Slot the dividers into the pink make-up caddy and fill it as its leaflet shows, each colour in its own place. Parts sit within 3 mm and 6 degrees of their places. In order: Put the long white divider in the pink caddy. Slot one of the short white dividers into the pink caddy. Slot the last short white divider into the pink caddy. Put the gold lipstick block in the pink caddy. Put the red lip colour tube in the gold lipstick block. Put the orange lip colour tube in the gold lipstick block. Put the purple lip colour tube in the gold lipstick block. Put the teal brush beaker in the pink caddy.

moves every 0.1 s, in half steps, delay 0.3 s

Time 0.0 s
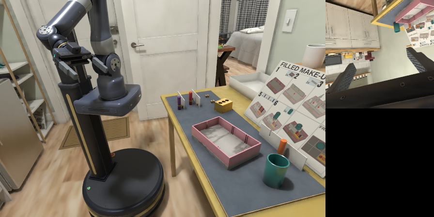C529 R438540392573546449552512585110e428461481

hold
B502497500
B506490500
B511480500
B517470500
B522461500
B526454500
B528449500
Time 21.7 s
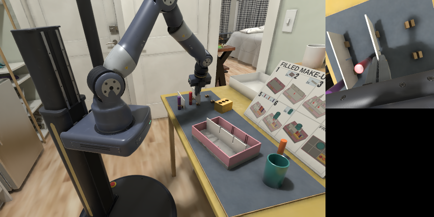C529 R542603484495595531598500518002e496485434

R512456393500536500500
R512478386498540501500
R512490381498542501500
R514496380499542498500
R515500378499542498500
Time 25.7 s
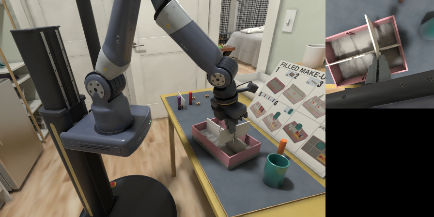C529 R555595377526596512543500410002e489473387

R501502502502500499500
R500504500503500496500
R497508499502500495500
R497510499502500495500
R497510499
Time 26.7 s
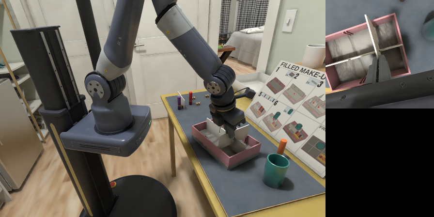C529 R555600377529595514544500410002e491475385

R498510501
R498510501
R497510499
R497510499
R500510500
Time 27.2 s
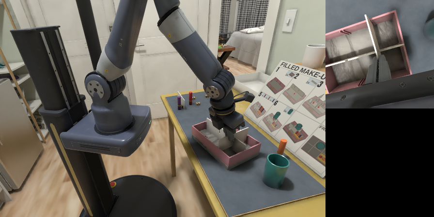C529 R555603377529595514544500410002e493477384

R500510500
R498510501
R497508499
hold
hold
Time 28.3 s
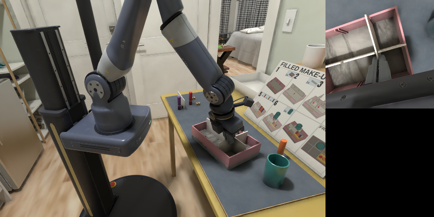C529 R555607377529595514544500410002e496479384

hold
hold
R500498500
R500486500
R498470501
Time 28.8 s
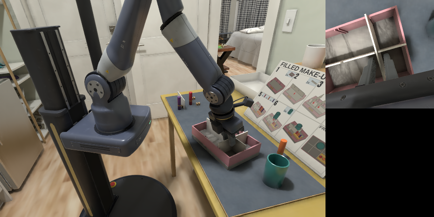C529 R555607377529595514544500410020e496479384

R491450516500494500500
R485436540500486500500
R475448571500474500500
R465478599500464500500
R460494613500458500500
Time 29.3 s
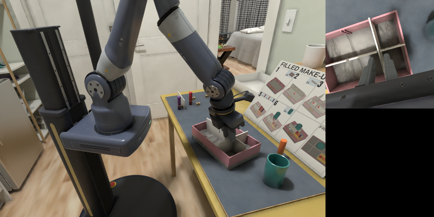C529 R554599380528595515546500411020e488473388

R460498613501456502500
R458498614501458502500
R459500616500458500500
R459500616500456500500
R460498614501456502500
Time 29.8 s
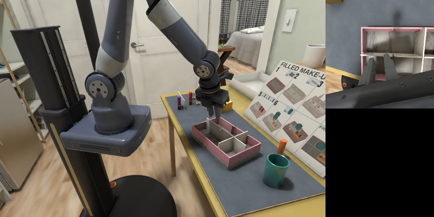C529 R544594408521595523574500433020e482469400

R460498614503458501500
R459498616503458501500
R460500614501458502500
R460500614500456500500
R462498613500456500500
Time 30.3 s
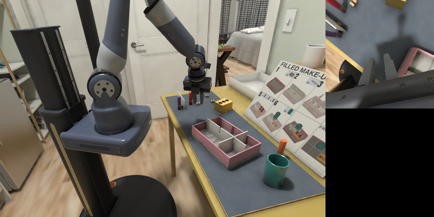C529 R533594440510595528595500468020e480469412

R462498613500458500500
R464512600503462501500
R470530583503468501500
R481538556500480500500
R491536525500492500500
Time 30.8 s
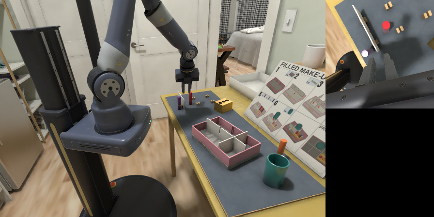C529 R523594471498596529600500508020e480472426

R497522504503498501500
hold
hold
R502510499
R506522499
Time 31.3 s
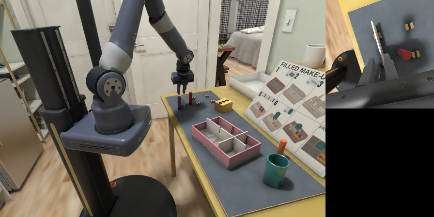C529 R519602481494596529598500521020e484477433

R506530499499500498500
R504532498
R499528498
R499522498
R499510498
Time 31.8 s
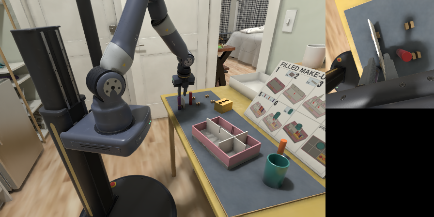C529 R520607482494596528598500521020e488480436

hold
hold
R499498498500500500480
hold
R499500498
hold
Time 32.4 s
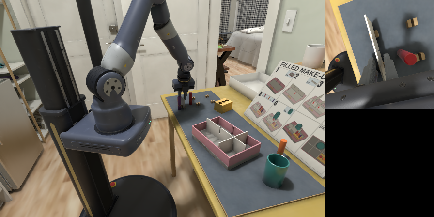C529 R520611481494596528598500521020e490482438

hold
hold
R499496498
R499482498
R500462496500502500500
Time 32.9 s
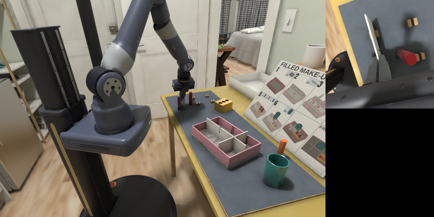C529 R520611481494596528598500521002e490482438

R505438484500506500500
R508420468500512500500
R517418443500524500500
R525432420500534500500
R530454401500542500500
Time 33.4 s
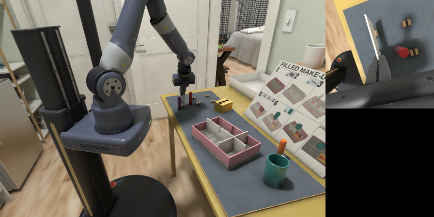C529 R521598478496596529599499516002e483474430

R533474390500548500500
R534490388500548500500
R535498385500548500500
R535500385498550501500
R535500385497550499500
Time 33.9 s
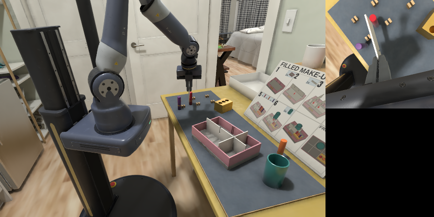C529 R529587451507595529597500476002e474467413

R535502385497550499500
R535502385498550501500
R535502385500548500500
R534504388499546498500
R530506397497544499500
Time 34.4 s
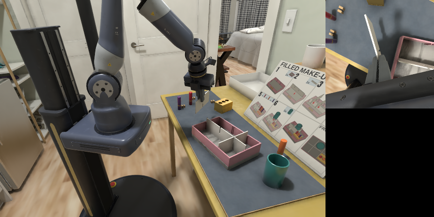C529 R539587420519596522576500435002e474466403

R525508413498538501500
R520512437498528501500
R513514461497516499500
R506508481499508498500
hold
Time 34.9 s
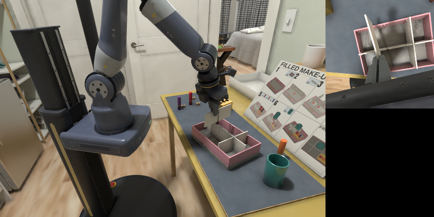C529 R546589395525596514547500412002e478467395

hold
R500500500
hold
R499504503
R497508504
R499510503
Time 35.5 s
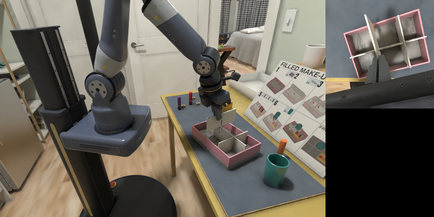C529 R547590392526596513544500410002e479468395

R498510501499500503500
R500510500497500504500
R500510500
R500510500499500503500
R497510499497500504500
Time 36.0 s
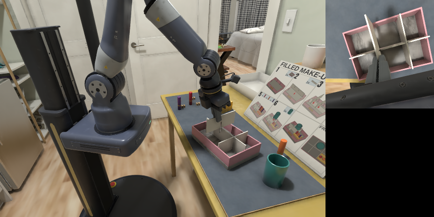C529 R547593393525596512544500410002e482469395

R499510498
R500510500
R500506500
R501502502
R501504502502500499500
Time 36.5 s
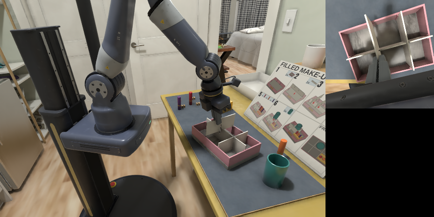C529 R547596393523597510544499410002e485471395

R500506500504500495500
R499508498503500494500
R499508498502500495500
R499510498
R499510498
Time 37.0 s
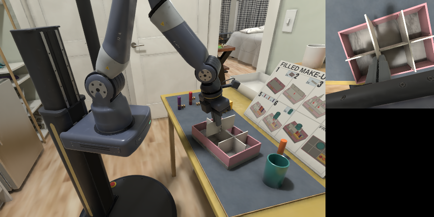C529 R547598393525596512544500410002e486471394

R499510498
R498510501
R498510501
R499510498
R499510498
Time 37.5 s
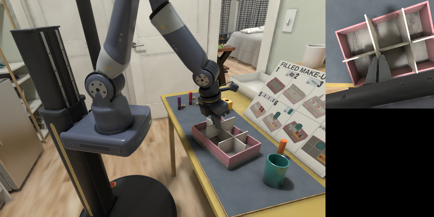C529 R547601393526596512544499410002e488472394

R499510498
R498510501
R498512501
R499510498
R499510498
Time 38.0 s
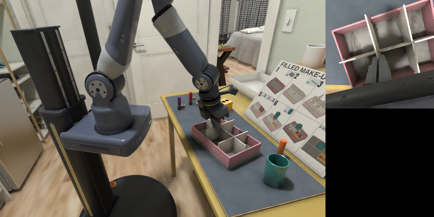C529 R547604393526596512544499410002e491474393

R499510498
R500508500
hold
hold
R498502501500500500540
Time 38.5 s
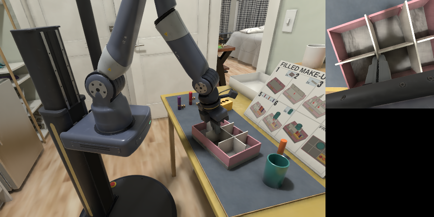C529 R547607393526596512544500410002e493475393

R498500501500500500540
R500498500500500500540
R499494498500500500540
R499480498500500500540
R499464503500500500540
R507446521499500503539
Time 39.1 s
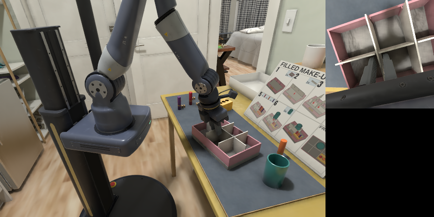C529 R547607393526596512544499410026e493475393

R515440544498498505500
R527460574495496507500
R537484596494496510500
R542498605495496512500
R542500605495496512500
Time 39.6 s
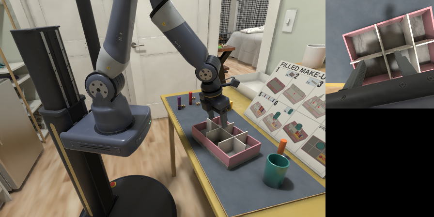C529 R550595400524597511545499411071e486471399

R540500606495496512500
R539500604494498510500
R540498606496498509500
R540498606497496511500
R541500603495496512500
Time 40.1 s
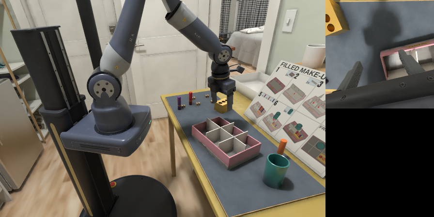C529 R561594429512599506548499412079e496478414

R539506600494496510500
R530528579498496508500
R519550556498498505500
R509550525
R501534506
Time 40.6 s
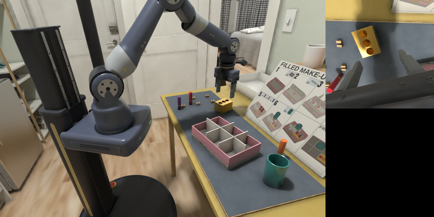C529 R573595458502600500551499414079e507492430

R499516498
hold
hold
hold
hold
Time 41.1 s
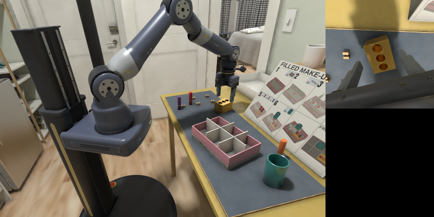C529 R575605463500600500551500414079e511499433

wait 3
R494508497
R492520493
R493524495
R496520497501500502500
R497510499
hold
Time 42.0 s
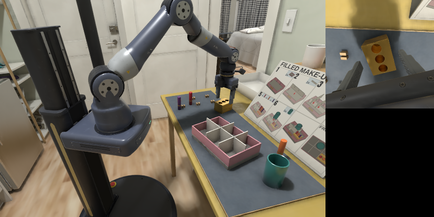C529 R574609462500600500551500414079e512499433

hold
hold
R499498498500500500460
R499498498500500500460
R499498498500500500460
R497498499499500498460
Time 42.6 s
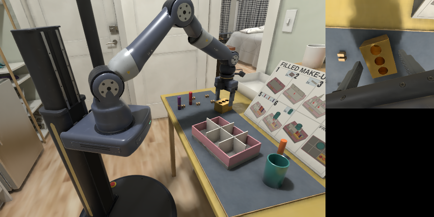C529 R574611462499600500551500414076e513500433

R497500499501500497460
R497500499502500499490
R499490498500500500490
R498470496500502500490
R493440488500510500500
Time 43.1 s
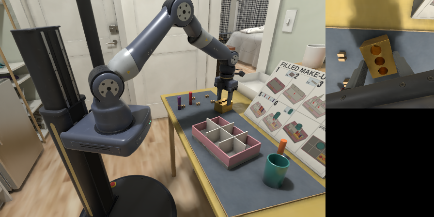C529 R574611462500600500551500414055e512500433

R487414473500522500500
R482414455500538500500
R477430437500554500500
R472450429500562500500
R471468427500564500500
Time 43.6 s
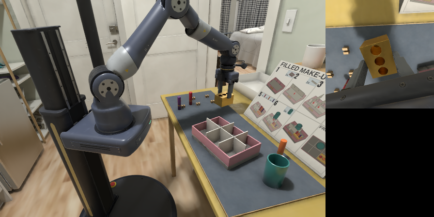C529 R572595457500600500536500407055e506490428

R473482426500564500500
R473492426500564500500
R471496427500564500500
R471498427500564500500
R473498426500564500500
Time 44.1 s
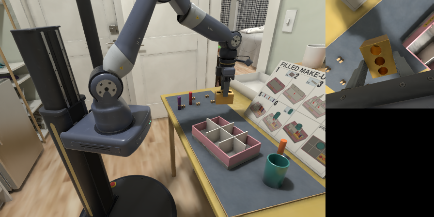C529 R564587437500600501476501403055e497479417

R473500426500564500500
R472502429500562500500
R475504434500556500500
R480508447500544500500
R485510465500532500500
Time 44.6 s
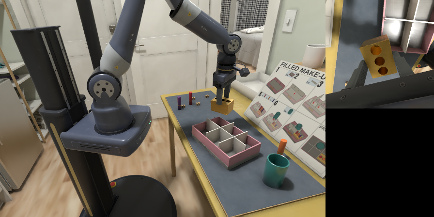C529 R557587417501600501424502435055e492474407

R491508480500518500500
hold
hold
hold
hold
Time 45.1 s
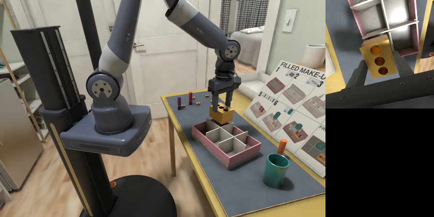C529 R554590408501600501410502456055e491473404

R498510501498500501500
R498524501499500503500
R500532500
R500532500500500500500
R501528502
R504520503
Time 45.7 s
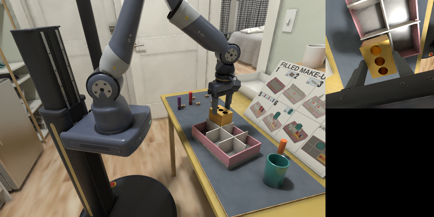C529 R554594409500600501410500456055e494475404

R504518503
R503518501
R500516500
R499514498
R499514498
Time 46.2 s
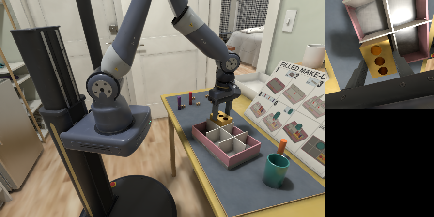C529 R555601409500600500410500456055e499479405

R499514498
R497512499
R497508499
hold
R499500498
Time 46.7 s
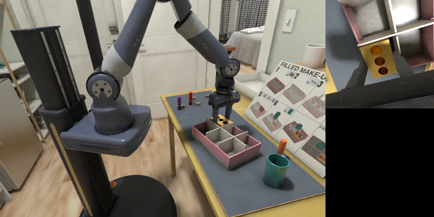C529 R555605409500600501410500456055e502481405

hold
hold
R499500498500500500510
R500500500500500500503
R498496501496500505500
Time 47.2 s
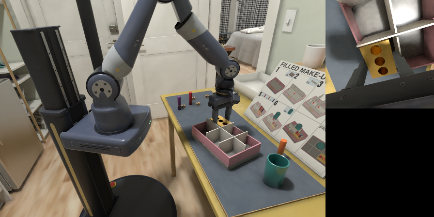C529 R555606409500600501410500456055e502481405

R496492497491500516500
R496490497488502525500
R497490499487502526500
R497490499487500523500
R497492499490500519500
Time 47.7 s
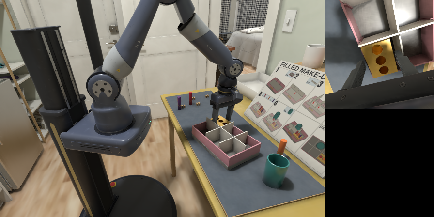C529 R556605409489599496411488457065e505484407

R496496497494500515500
R494498497
R490498494
R489498492
hold
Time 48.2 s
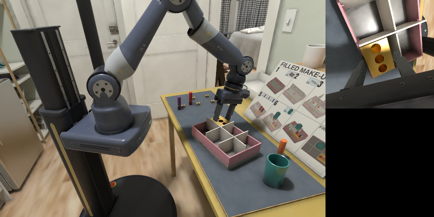C529 R555604409474596488414471458058e509488409

hold
hold
R499492498
R501482502500498500500
R498474508499494498500
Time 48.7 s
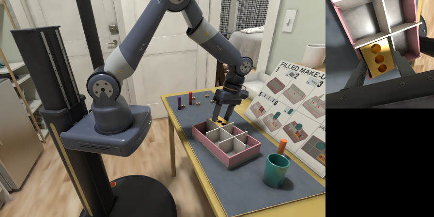C529 R554604408474596488414472458058e509488408

R493472520500488496500
R486472542498472492500
R480478563499458489500
R474484578499450487500
R474490585499444485500
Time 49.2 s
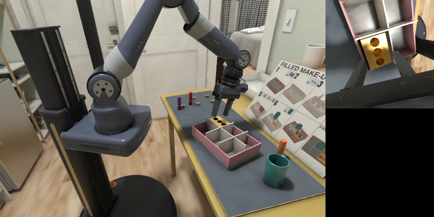C529 R553598413479597485418474449058e504483412

R474496590500444484500
R474498590503444485500
R473498592504442486500
R476498593506444485500
R473500592508444486500
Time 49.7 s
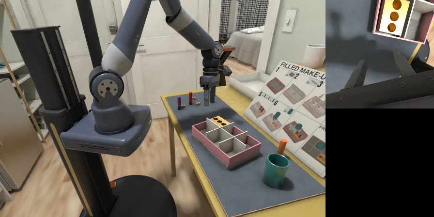C529 R546595437502598479452483414058e491477424

R472500595511442487500
R472500595512442489500
R472500593511446491500
R475502587511450491500
R477504574512456493500
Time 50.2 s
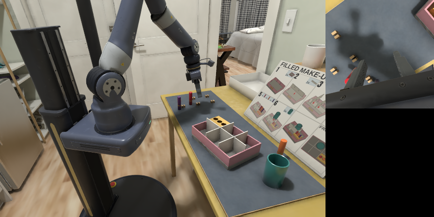C529 R539596464523597494503493400058e482475432

R483506553509468495500
R490508531505480497500
R494506515
R497500504503498501500
hold
